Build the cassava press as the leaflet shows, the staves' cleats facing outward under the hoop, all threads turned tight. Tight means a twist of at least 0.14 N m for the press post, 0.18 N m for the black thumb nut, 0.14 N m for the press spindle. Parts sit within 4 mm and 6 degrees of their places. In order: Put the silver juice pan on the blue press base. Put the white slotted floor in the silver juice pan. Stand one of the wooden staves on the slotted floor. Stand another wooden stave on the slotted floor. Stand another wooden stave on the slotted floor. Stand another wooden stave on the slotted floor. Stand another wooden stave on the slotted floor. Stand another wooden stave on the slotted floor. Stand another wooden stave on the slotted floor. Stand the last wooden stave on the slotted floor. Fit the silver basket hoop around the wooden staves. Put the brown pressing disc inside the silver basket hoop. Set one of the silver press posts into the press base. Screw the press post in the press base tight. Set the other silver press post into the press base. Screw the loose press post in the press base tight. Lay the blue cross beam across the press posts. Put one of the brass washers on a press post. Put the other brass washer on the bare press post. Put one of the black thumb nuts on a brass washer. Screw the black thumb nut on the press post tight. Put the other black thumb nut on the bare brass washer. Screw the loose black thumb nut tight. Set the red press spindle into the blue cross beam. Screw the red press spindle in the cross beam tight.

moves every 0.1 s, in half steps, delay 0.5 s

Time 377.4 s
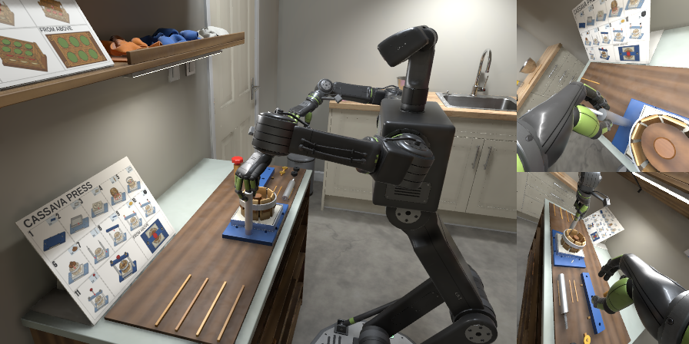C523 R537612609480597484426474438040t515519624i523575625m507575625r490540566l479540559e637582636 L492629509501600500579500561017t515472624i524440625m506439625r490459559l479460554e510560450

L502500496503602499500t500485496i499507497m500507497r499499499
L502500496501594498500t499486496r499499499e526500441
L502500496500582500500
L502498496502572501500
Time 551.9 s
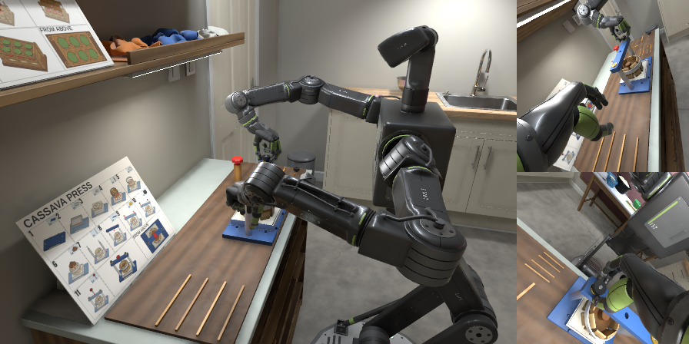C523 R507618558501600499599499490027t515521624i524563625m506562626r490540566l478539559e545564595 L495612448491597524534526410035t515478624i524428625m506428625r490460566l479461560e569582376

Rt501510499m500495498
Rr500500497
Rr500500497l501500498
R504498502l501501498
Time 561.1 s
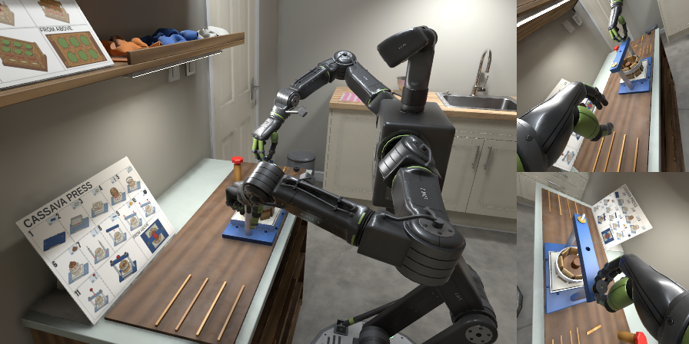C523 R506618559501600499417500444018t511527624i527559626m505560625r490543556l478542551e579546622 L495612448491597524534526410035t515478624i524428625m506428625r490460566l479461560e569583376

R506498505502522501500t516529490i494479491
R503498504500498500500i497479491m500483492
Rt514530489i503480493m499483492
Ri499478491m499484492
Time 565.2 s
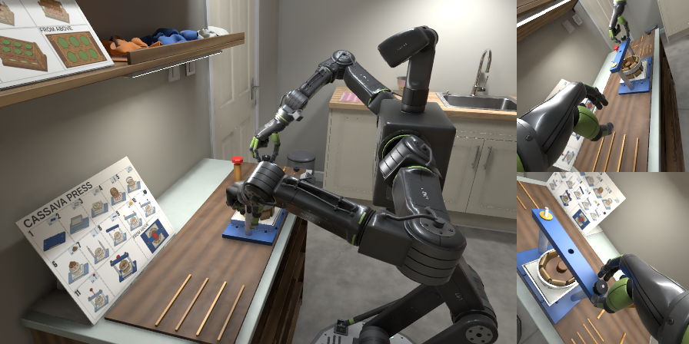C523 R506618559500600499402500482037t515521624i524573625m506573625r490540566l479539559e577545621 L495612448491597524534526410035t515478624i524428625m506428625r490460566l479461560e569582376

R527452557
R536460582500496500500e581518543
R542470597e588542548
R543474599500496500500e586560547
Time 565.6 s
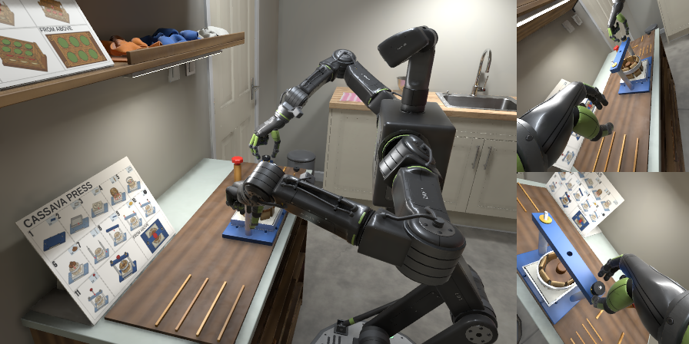C523 R506615559500600499402500482040t515519624i524574625m506574625r490540566l479539559e578544620 L495612448491597524534526410035t515478624i524428625m506428625r490460566l479461560e569582376

R543484599
R544492602501496498500
R544498602503496499500
R544498602502496501500
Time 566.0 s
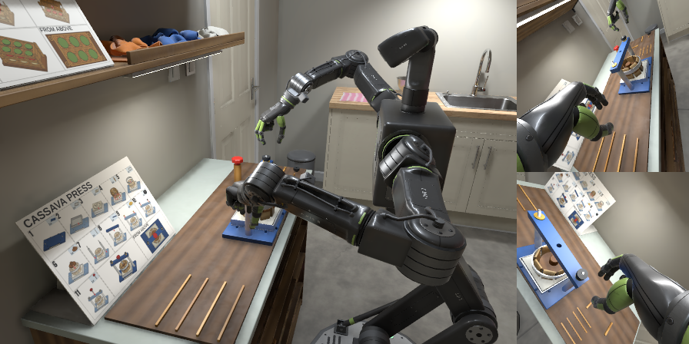C523 R512605573500600499402500480042t515519624i524575625m506575625r490540566l479539559e591545627 L495612448491597524534526410035t515478624i524428625m506428625r490460566l479461560e569582376

R544498602
R543500599501496498500
R542508597
R539520593503496499500
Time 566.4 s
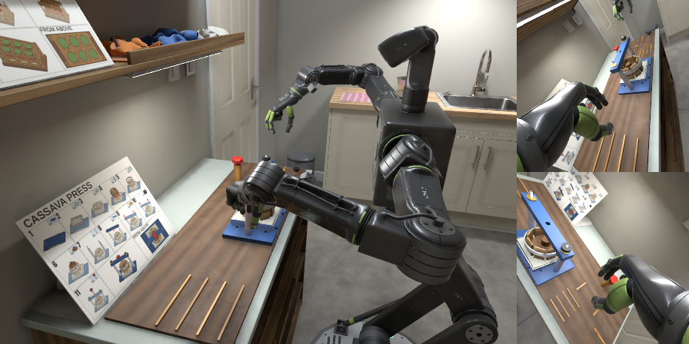C523 R520603594500600499402500478042t515519624i524575625m506575625r490540566l479539559e609559636 L495612448491597524534526410035t515478624i524428625m506428625r490460566l479461560e568582376

R535542584
R530564572501498498500
R524582558500498500500
R519592546
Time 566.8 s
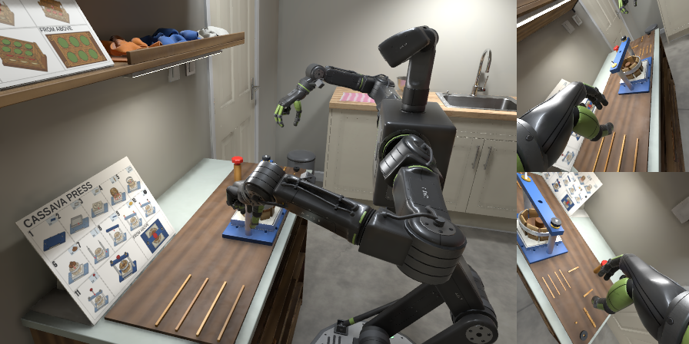C523 R529603616500600499403500475042t515519624i524575625m506575625r490540566l479539559e623571638 L495612448491597524534526410035t515478624i524428625m506428625r490460566l479461560e568582376

R517598541
R514600534503498499500
R513602532
R513600532
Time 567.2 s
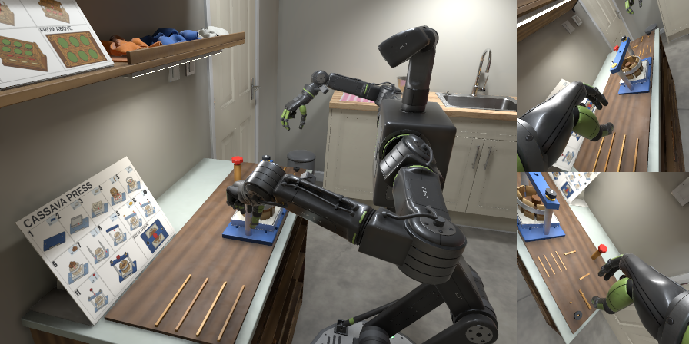C523 R536614633501600499404500473042t515519624i524575625m506575625r490540566l479539559e631579637 L495612448491597524534526410035t515478624i524428625m506428625r490460566l479461560e568582376

R511584526
R507554517
R504528509
R503512504
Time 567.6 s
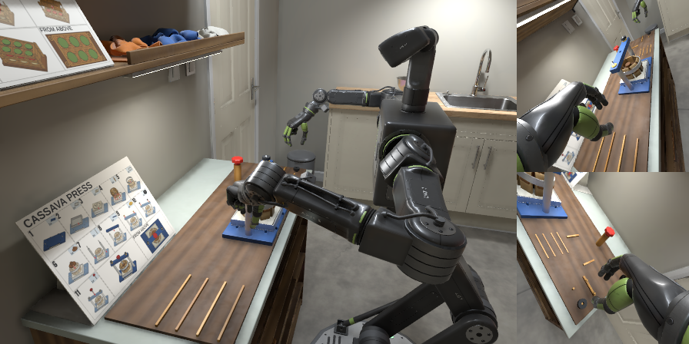C523 R540635641501600499404501472042t515519624i524575625m506575625r490540566l479539559e635583636 L495612448491597524534526410035t515478624i524428625m506428625r490460566l479461560e568582376

R502506501
hold
hold
hold
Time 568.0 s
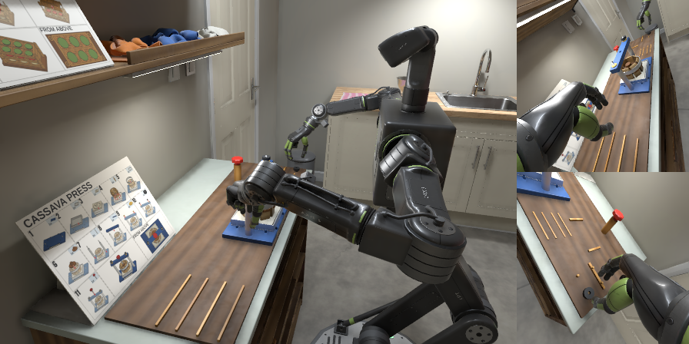C523 R542651646501600499404501472042t515519624i524575625m506575625r490540566l479539559e633582636 L495612448491597524534526410035t515478624i524428625m506428625r490460566l479461560e568582376

R503498499
hold
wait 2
R500500500
R500504500
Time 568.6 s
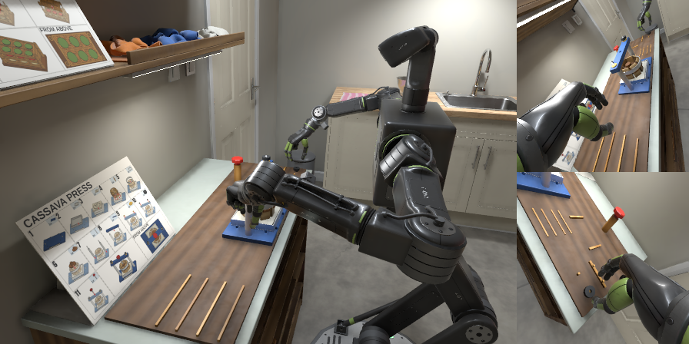C523 R542653647501600499404501472042t515519624i524575625m506575625r490540566l479539559e633582636 L495612448491597524534526410035t515478624i524428625m506428625r490460566l479461560e568582376

R500522500
R500540500503500499500
R500544500
R502542501
R502534501
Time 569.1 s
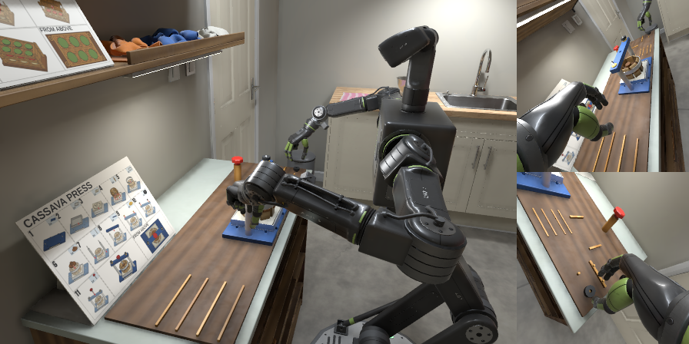C523 R542653647501600499404500472042t515519624i524575625m506575625r490540566l479539559e633582636 L495612448491597524534526410035t515478624i524428625m506428625r490460566l479461560e568582376

R502526501t500505500i500495500m500495500
R500514500
R501506498t500505500i500495500m500495500
Rt500504500i500495500m500495500
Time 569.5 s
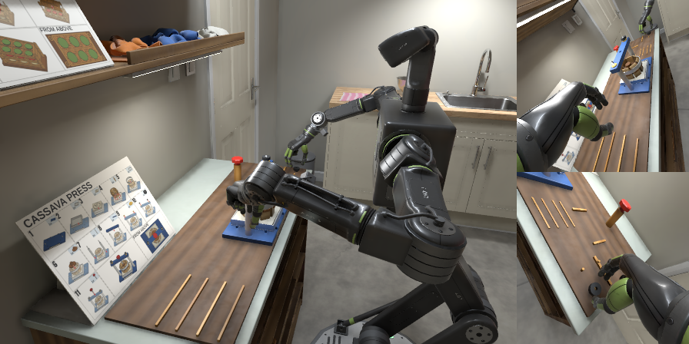C523 R542661647501600500404501472042t515519624i524575625m506575625r490540566l479539559e630581637 L495612448491597524534526410035t515478624i524428625m506428625r490460566l479461560e568582376

Rt500504500i500495500m500495500
Rt500504500i500494500m500495500
Rt500505500i500494500m500495500
Rt500505500i500494500m500495500
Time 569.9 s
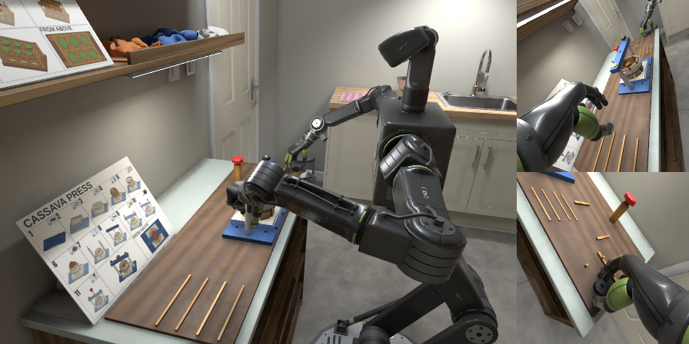C523 R542666647501600500404501472033t515523624i524571625m506571625r490540566l479539559e626580638 L495612448491597524534526410035t515478624i524428625m506428625r490460566l479461560e568582376

Rt500503499i500498499m500499499
Rt501509497i499496498m500497498r500500499l500501499
Rt501516496i498494498m500494497r500500497l501500497
Rt502519495i498492498m500492497l501501497
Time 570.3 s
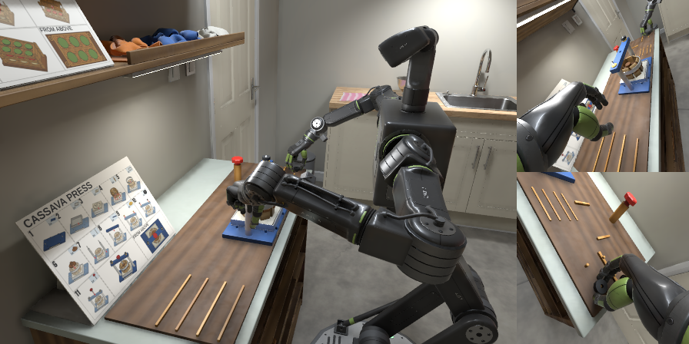C523 R542666647501600500404501472025t515525625i524565626m506566625r490540566l479539559e626580638 L495612448491597524534526410035t515478624i524428625m506428625r490460566l479461560e568582376

Rt501517495r500500497
R500494500t501517495i499491497m500491497r500500497l501501498
R500478500l500500498
R499458497r500500497l500500498
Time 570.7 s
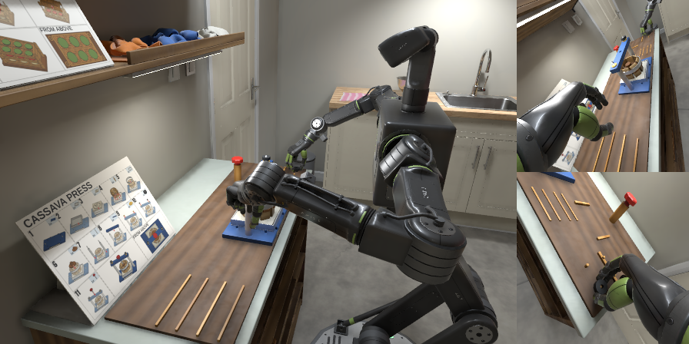C523 R542666647501600500404501472022t515527624i524564625m506565625r490540565l478539558e626581638 L495612448491597524534526410035t515478624i524428625m506428625r490460566l479461560e568582376

R497438492
R497422485r500501497l500501498
R492410469
R487404457
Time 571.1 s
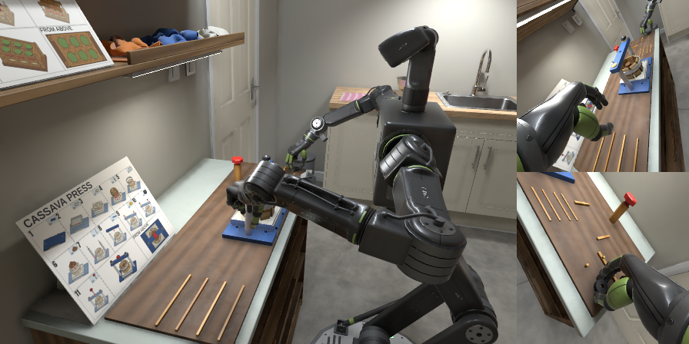C523 R542666647501600500404501472021t515528624i524563625m507565625r490540562l479540556e626581638 L495612448491597524534526410035t515478624i524428625m506428625r490460566l479461560e568582376

R483402450r500501498l500501498
R482402448
R481406442497500501500
R479410437
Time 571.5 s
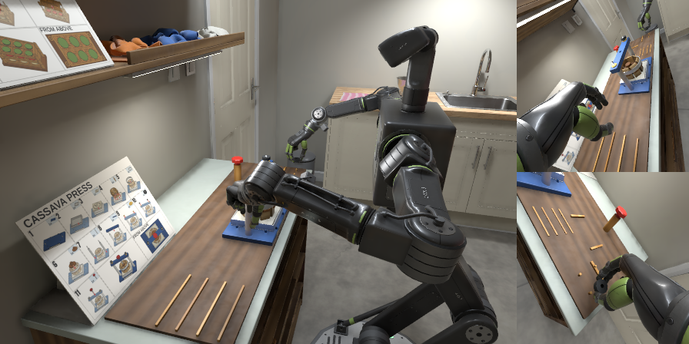C523 R541652645501600501404501472021t515528624i524563625m507564625r490541559l478540553e632582637 L495612448491597524534526410035t515478624i524428625m506428625r490460566l479461560e568582376

R475422428r500502499
R471432417
R469448409
R466462405
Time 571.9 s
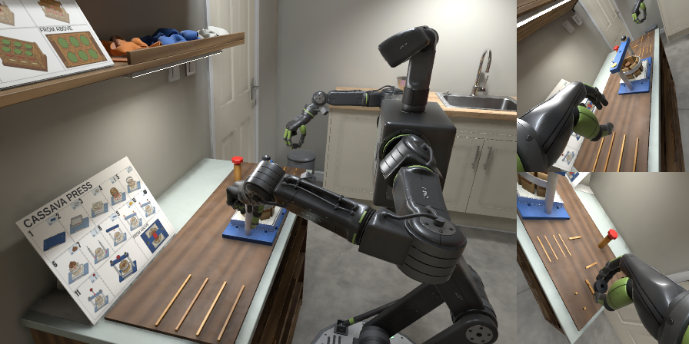C523 R538631634501600501404501472021t515528624i524563625m507564625r490542557l478541551e635582636 L495612448491597524534526410035t515478624i524428625m506428625r490460566l479461560e568582376

R464476400
R463488395
R463496395
R463498395
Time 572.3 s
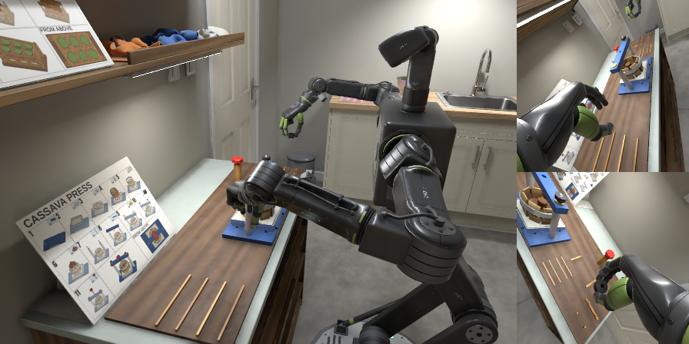C523 R531614616500600501404501472021t515528624i524563625m507564625r490543556l478541551e627577638 L495612448491597524534526410035t515478624i524428625m506428625r490460566l479461560e568582376

R465498395e411462485
R466498394e405458475
R465496395e402458467
R465494395e399462456
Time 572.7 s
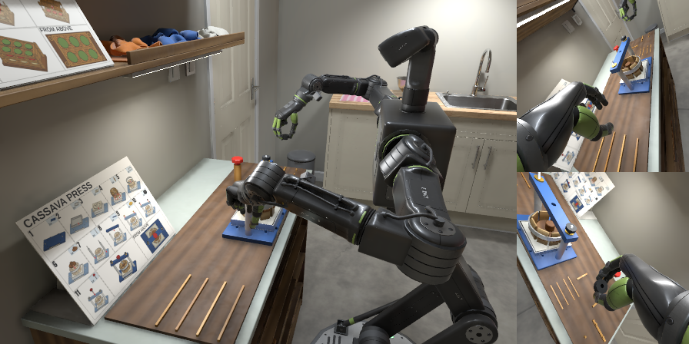C523 R524611596501600501404501472021t515528624i524563625m507564625r490543556l478541551e616571638 L495612448491597524534526410035t515478624i524428625m506428625r490460566l479461560e568582376

R465482398e404462450
R468472402500502500500e411462442
R469458405e419458435
R469452405e428458431
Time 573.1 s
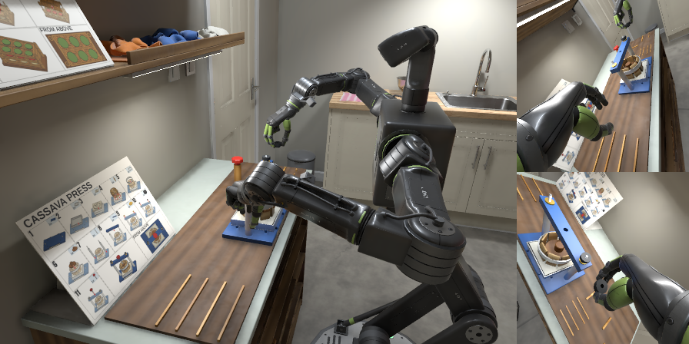C523 R515611571501600501404501472021t515528624i524563625m507564625r490543556l478541551e591561633 L495612448491597524534526410035t515478624i524428625m506428625r490460566l479461560e568582376

R469448405e435458425
R470450407e442462422
R470450407499500502500e446464417
R469450409e453468414
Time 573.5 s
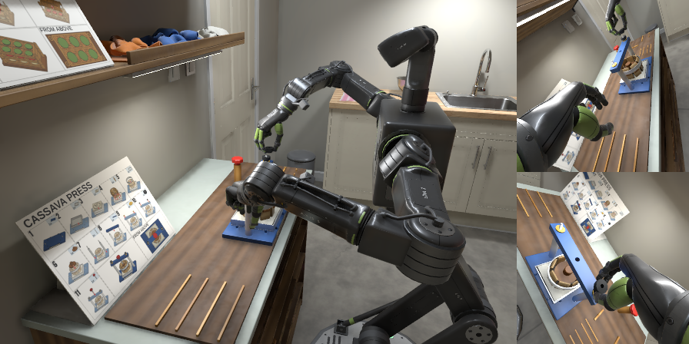C523 R508607552501600501404501473021t515528624i524563625m507564625r490543556l478541551e576555624 L495612448491597524534526410035t515478624i524428625m506428625r490460566l479461560e568582376

R469452409e458474412
R474462416e464482418
R480486435t502517495m499491496e473492436
R487516459
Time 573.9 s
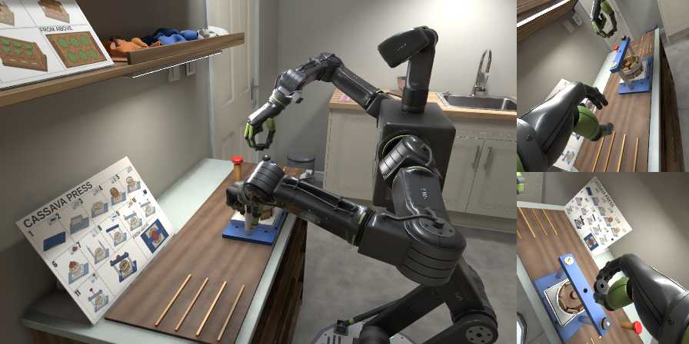C523 R500597531501600501404501473021t515528624i524563625m507564625r490543556l478541551e561546608 L495612448491597524534526410035t515478624i524428625m506428625r490460566l479461560e569583376

R493544483
R499562497
R503572504
R504568502
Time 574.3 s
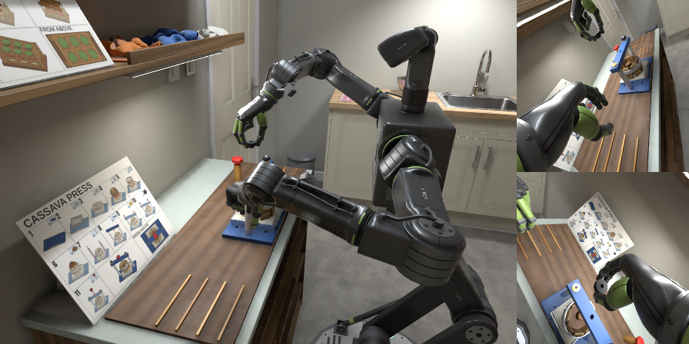C523 R494589512501600501404501473021t515528624i524563625m507564625r490543556l478541551e552540590 L495612448491597524534526410035t515478624i524428625m506428625r490460566l479461560e569582376

R502552501e488520496
R502536501e493512496
R504520502
R504510502
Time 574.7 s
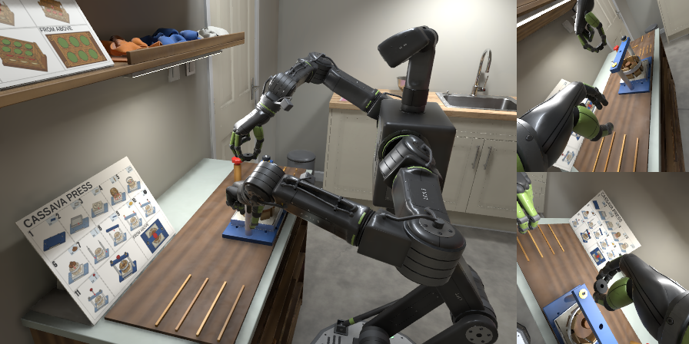C523 R492599508500600501404501473021t516528624i524563625m506564625r490543556l478541551e548543585 L495612448491597524534526410035t515478624i524428625m506428625r490460566l479461560e568582376

R504504502
hold
R502500501
hold
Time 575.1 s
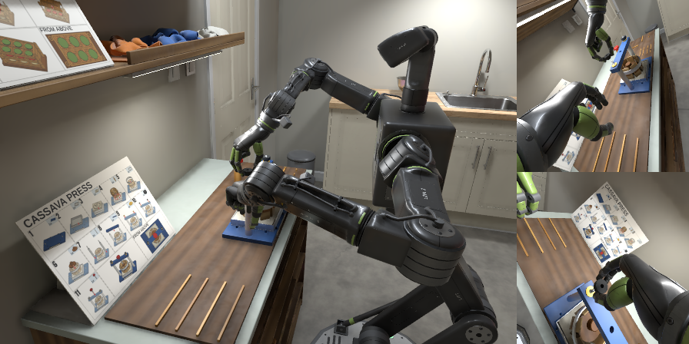C523 R492610508500600501404500473021t516528624i524563625m506564625r490543556l478541551e546548585 L495612448491597524534526410035t515478624i524428625m506428625r490460566l479461560e569582376

hold
hold
hold
hold
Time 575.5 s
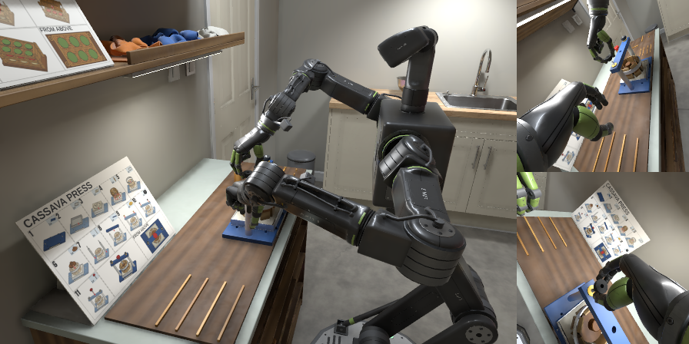C523 R492611508500600501404500473021t516528624i524563625m506564625r490543556l478541551e546549585 L495612448491597524534526410035t515478624i524428625m506428625r490460566l479461560e569582376

hold
R504496502
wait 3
R504500502
R505504503
R504504505498500499500
hold
R504498502
hold
hold
